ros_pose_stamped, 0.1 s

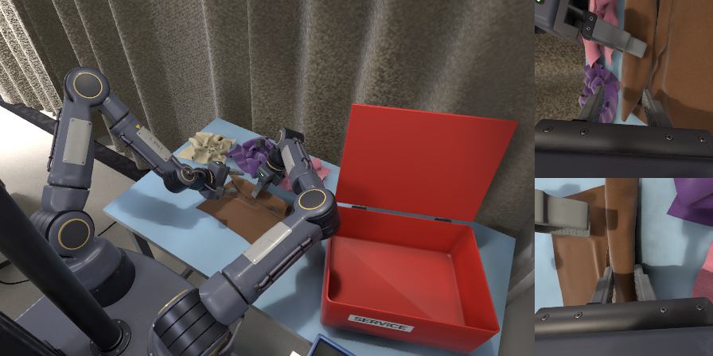R 549 -19 28, -30 31 -90, 94 -9 -34, 26. L 522 49 63, 77 -25 -59, -59 6 -80, 52. Base. Camera -66 -451 868, 59 38 -72, 54 -84 0
right_pose: {position: {x: 0.5488, y: -0.0194, z: 0.0282}, orientation: {x: -0.738, y: -0.638, z: 0.012, w: 0.221}}
right_gripper: {position: 0.0264}
left_pose: {position: {x: 0.5224, y: 0.0492, z: 0.0629}, orientation: {x: -0.568, y: 0.687, z: -0.384, w: 0.242}}
left_gripper: {position: 0.0519}
base: {forward: 0.0000, left: 0.0000, turn_left: 0.000}

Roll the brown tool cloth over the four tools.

right_pose: {position: {x: 0.5467, y: -0.0185, z: 0.0252}, orientation: {x: -0.739, y: -0.650, z: -0.028, w: 0.177}}
right_gripper: {position: 0.0243}
left_pose: {position: {x: 0.5191, y: 0.0695, z: 0.0714}, orientation: {x: -0.590, y: 0.706, z: -0.337, w: 0.200}}
base: {forward: 0.0001, left: 0.0000, turn_left: 0.000}
